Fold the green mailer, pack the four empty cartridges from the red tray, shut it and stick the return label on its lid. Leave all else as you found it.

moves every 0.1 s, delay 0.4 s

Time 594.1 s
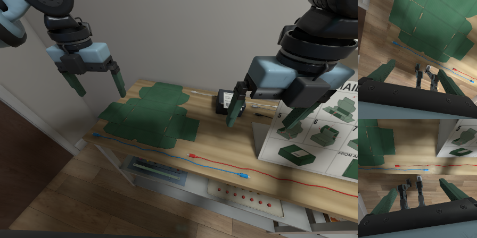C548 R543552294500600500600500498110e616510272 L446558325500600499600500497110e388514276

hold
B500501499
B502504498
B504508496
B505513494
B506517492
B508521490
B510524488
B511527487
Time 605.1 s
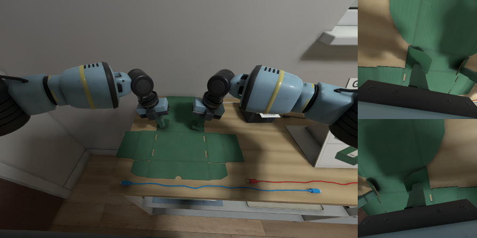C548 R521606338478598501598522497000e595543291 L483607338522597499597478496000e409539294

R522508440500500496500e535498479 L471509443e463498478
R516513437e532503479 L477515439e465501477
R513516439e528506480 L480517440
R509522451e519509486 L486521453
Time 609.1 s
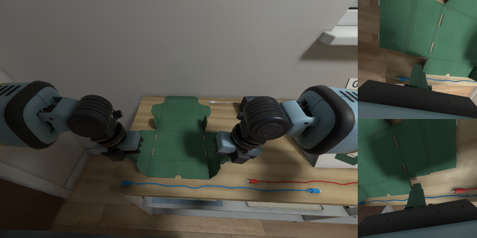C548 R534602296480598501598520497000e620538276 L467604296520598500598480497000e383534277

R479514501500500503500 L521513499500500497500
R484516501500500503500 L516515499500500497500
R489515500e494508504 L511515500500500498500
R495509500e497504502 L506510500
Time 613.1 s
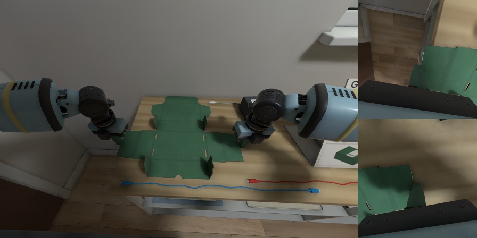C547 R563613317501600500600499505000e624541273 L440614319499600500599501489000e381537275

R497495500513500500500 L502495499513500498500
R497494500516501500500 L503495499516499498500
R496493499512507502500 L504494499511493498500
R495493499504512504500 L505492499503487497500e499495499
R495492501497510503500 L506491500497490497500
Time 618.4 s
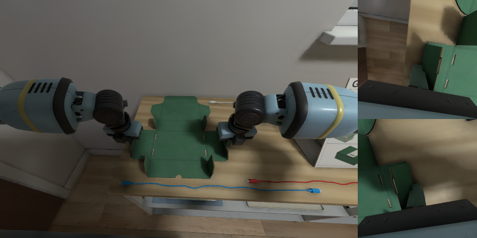C547 R548610318502599514600498505000e616538280 L455612319500599514599502489000e388535282

R490488500491499509500 L510488500490502492500
R488488500490496511500 L512488500489504491500
R486490501491495511500 L514489499490505490500
R484491501493496511500 L516491499492504489500
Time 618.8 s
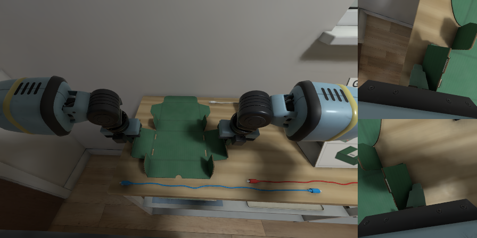C547 R546606317498599516600504492000e618537278 L457607318504599515600496502000e386534280

R482494501496498510500 L518494499495502490500e501501501
R480497501499499508500 L520497499498501492500
R479498502 L522497499
R479499501 L521499498
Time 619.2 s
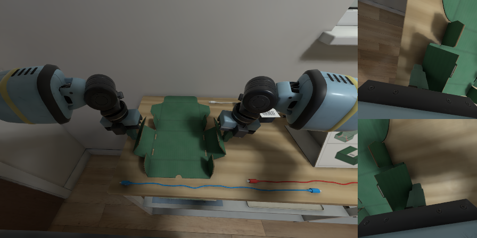C547 R542601318485599503599515496000e618538278 L461603319515599502599485497000e386534280

R486499501 L514499499
hold
R499500501
hold
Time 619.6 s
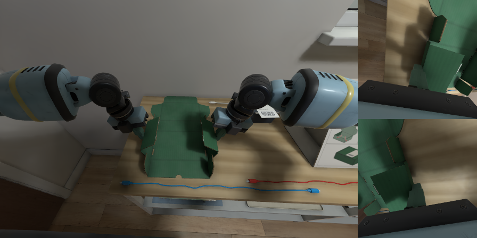C547 R533600318476597501597524497000e614540281 L470602318524597499597476497000e390535283

R501500500 L498500500
R510499500 L490500501
R520498499500500500510e516496488 L480498501500500500510
R531494497500498500506e522494482 L469492501501503501506
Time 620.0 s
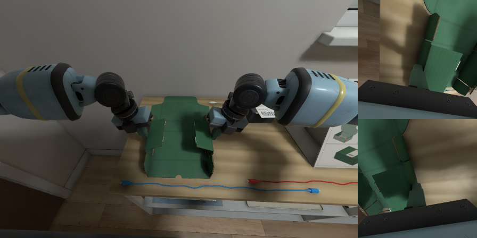C547 R532600318476597501597524497000e613540282 L471602318524597499597476497000e391535283

R536490495501494498510 L464485501501507504512
R525485493503486494500 L477475501502515509500
R509482493504478491525 L496468500503523513516e514476508
R500479493505474490500 L509468499504526514500e525472515
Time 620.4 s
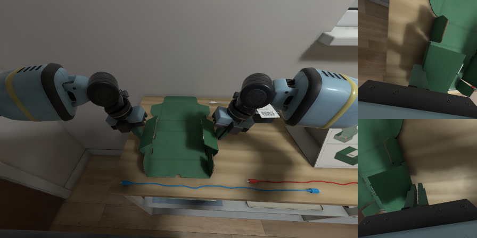C548 R540599318476597501597524498006e619538277 L463600318524597499597476495008e385535279

R497479492505473490513 L516473499504526512513
R495480491505473489500 L525481499505527505500
R493484490505473489515e489483507 L533490499505529497514
R490487489504473492500 L539497499505529493500
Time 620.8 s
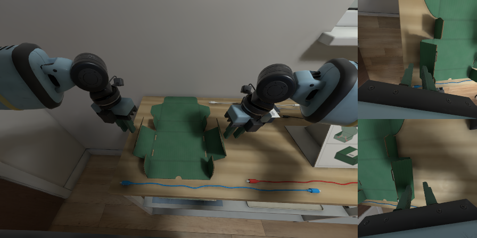C548 R546592315485599501596514522029e622535275 L458589318510599499595490471021e386529278

R488490487504473494516 L543501500504529492515
R485494485504473495500 L544502500504529492500e521507513
R482498484503472496517 L544502500505528492514e522505512
R479501483503472496500 L544501499505528492500e523507512
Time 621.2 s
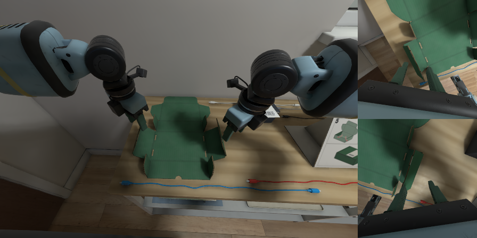C548 R544585311499600507580497559057e617529278 L470583318507600503575497434049e395523284

R479502483503472496518 L543502499504529492514e523511512
R480503484503472496500 L541505500504529492500e521513510
R482507485503473497506 L536512500504527492500
R485522488502480498500 L526530500503518494500
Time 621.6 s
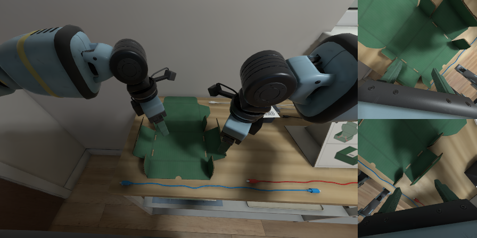C548 R537582304502599512549488586088e613525280 L489583318520598504540496409076e404526290

R489538492501488499500e490517510 L516548500502508497500
R494543497501495499500 L508551500
R499537500 L502541500
R500522500500500500500 L500523500e501509500
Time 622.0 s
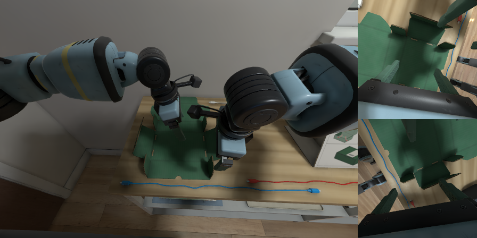C547 R528587297501598518508482598108e605527285 L507590318532595499498499400090e415535296

hold
hold
hold
L498508499500499500500
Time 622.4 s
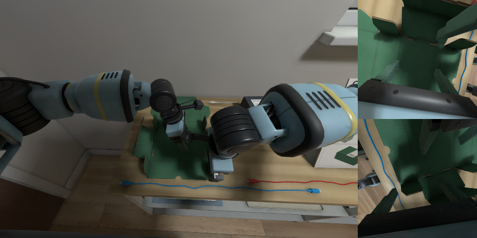C548 R527602296501598519503481598108e603533287 L509607318533595498496500400090e417543296

R500501501 L497515499
R500505502 L498517499
R499508504500499500500 L499514500
R499506506 L500511500
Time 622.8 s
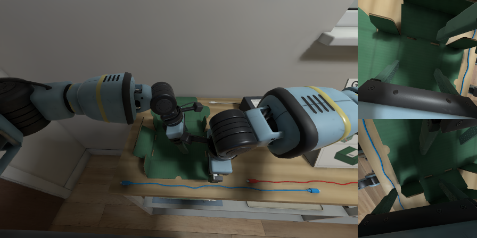C548 R527602296501598519503481598108e603534288 L509607318533594499497500400090e418544297

R500501508 L500512500
R501495509 L500513500
R501491510
R501486512
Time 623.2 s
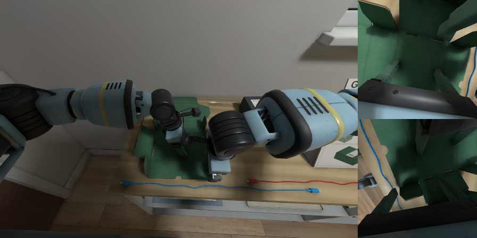C547 R527605298501598519502481598108e603536288 L508613318533594499497500400090e417547297

R501482516
R501482522
R502485527
R502489532e499493500
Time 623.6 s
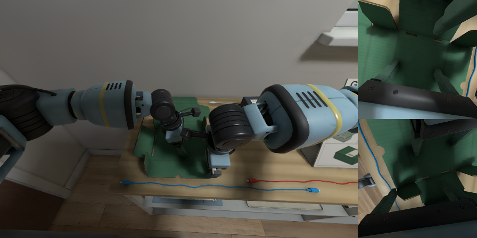C547 R527601301501598518502482598109e603534288 L508613319533594499498500400090e417547297

R502494534e497495501
R502501533e496499502
R502506531
R502508521
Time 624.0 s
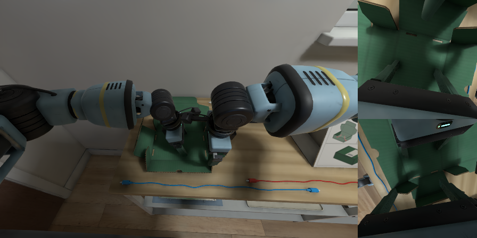C547 R527594308501598517502483598109e603532288 L508613319533594499498500400090e417547297

R501508511
R501507505
hold
hold
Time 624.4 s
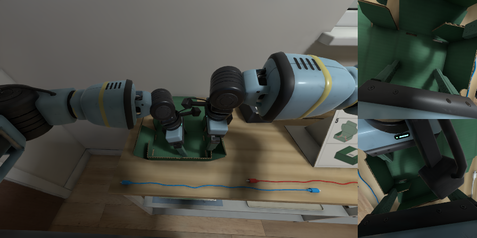C547 R527594320501598518502482598108e601531289 L508612318533594499498500400090e417547297

R501506501 L501493499500499501500e502491501
L502473499500499501504
L502455495
L500454488500500500513
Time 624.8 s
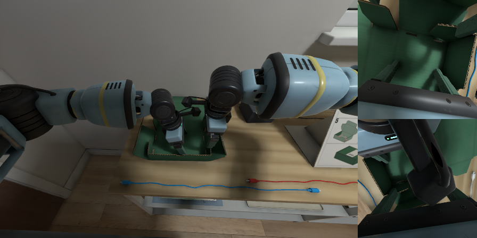C547 R527594321500598518502482598107e601531289 L508612318533594499498500400090e417547297

L499470479
L499491474e495490498
L500515482499500500500e497503499
L501533494498500500500e501516501
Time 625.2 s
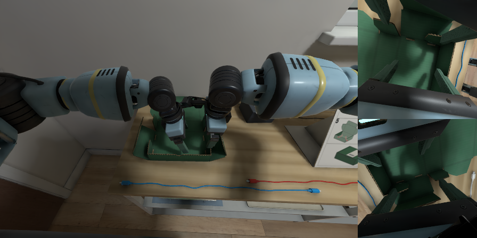C547 R527594321500598518503482598107e601531288 L508597315533594500499500400103e416539296

L500540500496501500500e502524501
L500538500496501500500e504522501
L500528501
R501504500 L500520501499500500492
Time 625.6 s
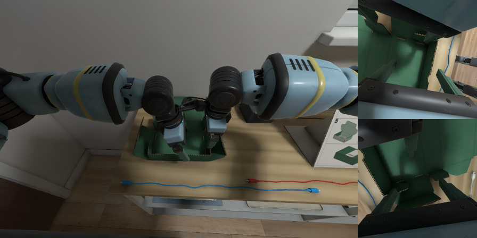C547 R527595321500598518503482598107e601532289 L508599308533595499499499400103e415538296

R501496499501499500500 L500513502
R502487502500499500500 L500513502498500501490
R502483516493500501500 L500513502
R501486529485502501500 L500513501
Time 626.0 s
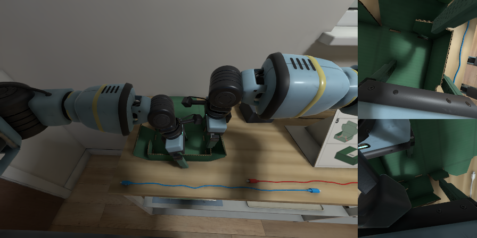C547 R527594321501598518502482598108e601531289 L509612309533594496498497400098e416546296

R500493535482502500500
R500498534483502500500
R500502531485502501500
R500514525488502501500e470510509
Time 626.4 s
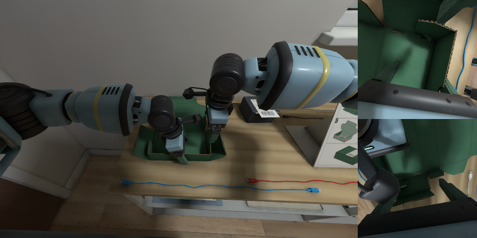C547 R528589325500599511502489599108e600530289 L508612310533594499499499400088e416546297

R501529517492502500500
R501539509
R501541503
R501528498500500500500
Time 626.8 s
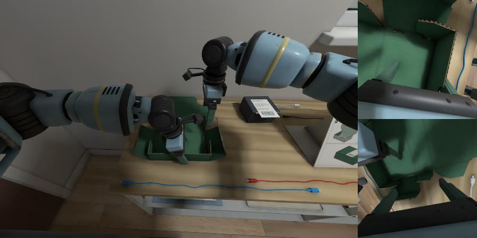C547 R527589339500599484505516599108e584534295 L509612310533594499499499400088e416546297

R500513495
R500503494
R500500493
R501496494
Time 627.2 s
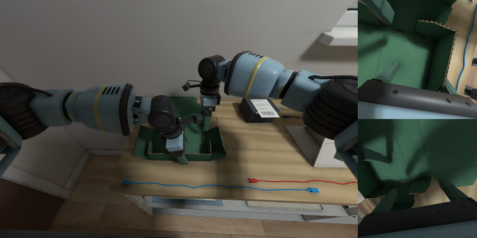C547 R527603341500598481506519598108e581541296 L509612310533594499499499400088e416546297

R500492494
R500487492e506489499
R500485490
R500485486
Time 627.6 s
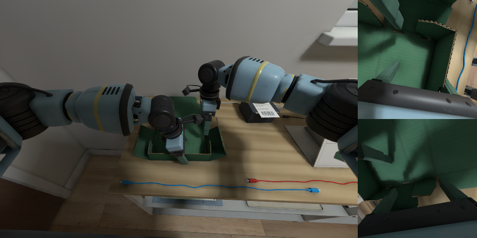C547 R527604337500598481506519598108e583542295 L509612310533594499499499400088e416546297

R499486482
R499488477
R499493475
R500499474e513495495
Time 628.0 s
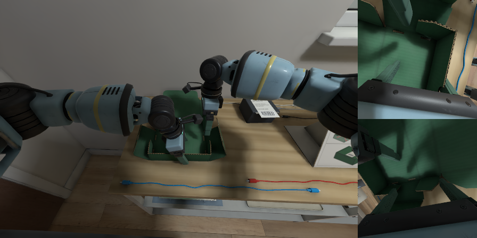C547 R527598333500598482507518598109e587539294 L509613310533594499499499400088e416546296

R500504473
R500508474499500500500
R499512478502500500500
R500518486510500499500
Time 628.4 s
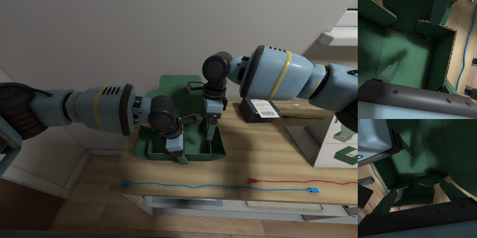C547 R527593323500599483507517598108e594535292 L509613310533594499499499400088e416546297

R500521494517500499485
R501518501513500500500
R501514505505500500500
R502516507
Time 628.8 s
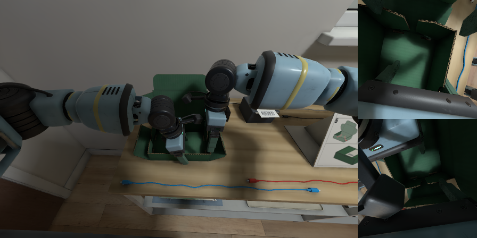C547 R527596314500600492507508599107e599534290 L509613310533594499499499400088e416546297

hold
R501516505
hold
hold
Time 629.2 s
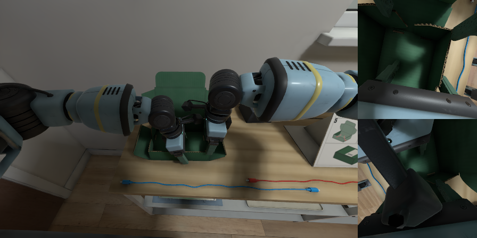C547 R527596314500600504507496600093e601534290 L509613311533594499499499400087e416546297

hold
R501516500500501500503
R501516495499500500496
R501517495
R501517497499501499486
R501518499499502499500
R501518502499502499491
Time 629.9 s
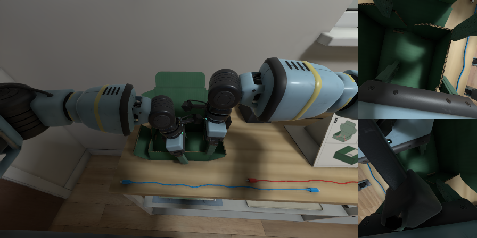C547 R527596313500600504507496600096e601534290 L509613311533594499499499400087e416546297

R501518505
R502517508502502499500e498502501
R502517508e498502501
hold
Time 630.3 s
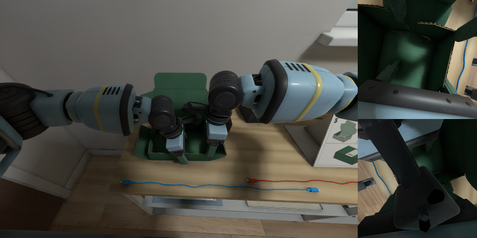C547 R527597310499600499507501600081e601535290 L509613311533594499499499400088e416546297

hold
hold
R500509503502501499500
R500500503501501499510
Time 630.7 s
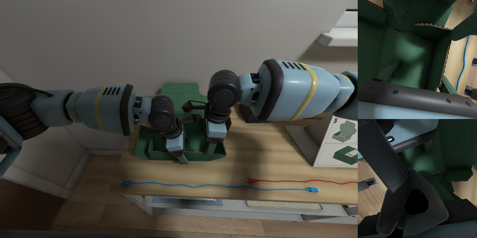C547 R527597311499600496508504600074e600534290 L509613311533594499499499400087e416546297

R499489507499501500500
R499480511496500500527
R500480517493499500500
R500485523492499500510
R501491533493499501500
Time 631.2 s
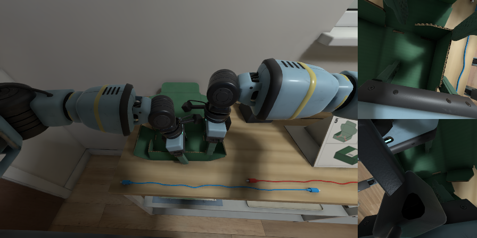C547 R526596311500600494509506599082e600534290 L509612310533594499499499400087e416546296

R502497542495499501500e478502508
R502507545e474503509
R502516542
R501523527
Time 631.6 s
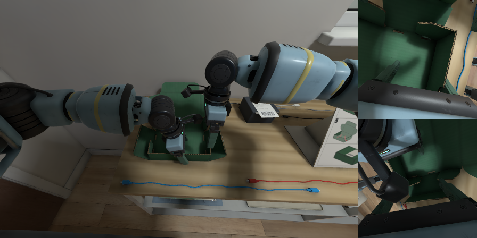C547 R526589317500599485508515599108e596532291 L509613310533594499499499400088e416546297

R501524512
R501516503
hold
R500502502
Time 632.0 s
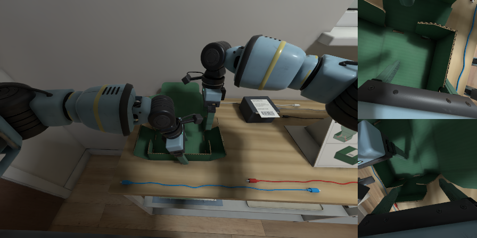C547 R526591336499598480507520598108e584536295 L509612310533594499499499400088e416546297

R500502502
hold
hold
R501502502
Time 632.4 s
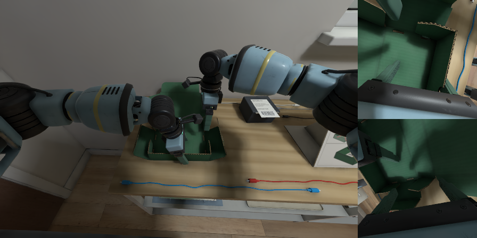C547 R526596337499598481507519598108e584538295 L509612310533594499499499400088e416546297

R501503503
hold
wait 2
R500504499
R499506496
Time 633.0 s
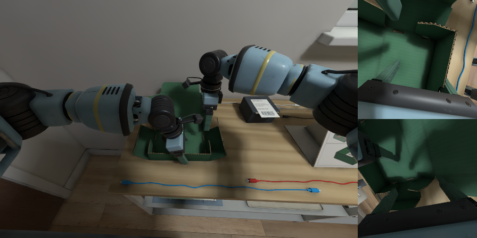C547 R527596337499598481507519598108e584538295 L509612310533594499499499400088e416546297

R500506494
R500503493
R500500492
R500496490
R500493487
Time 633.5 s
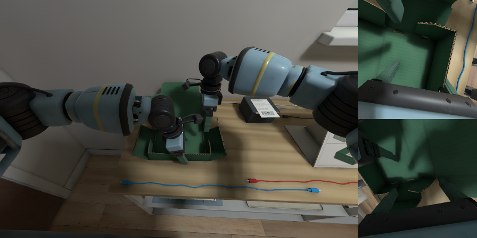C547 R526597336499598481507519598108e584538295 L509612310533594499499499400088e416546297

R500491484e511491496
R499493481e509491497
R499496480
R499501479
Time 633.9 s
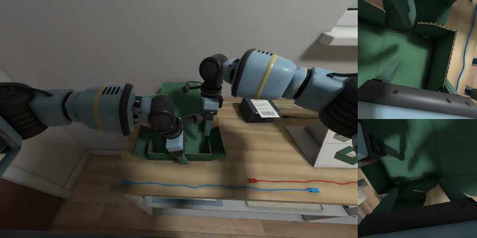C547 R526597332499598481507519598108e587538294 L509612310533594499499499400088e416546297

R499504478
R499508478501500500500
R500511479504500500500
R500516486511500499500
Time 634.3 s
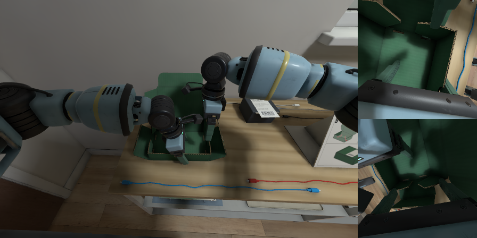C547 R526594324500598482507518598108e592535293 L509612310533594499499499400088e416546297

R500519494517500499500e511498495
R500515499512500500500e506498497
R501514500503499500503
hold
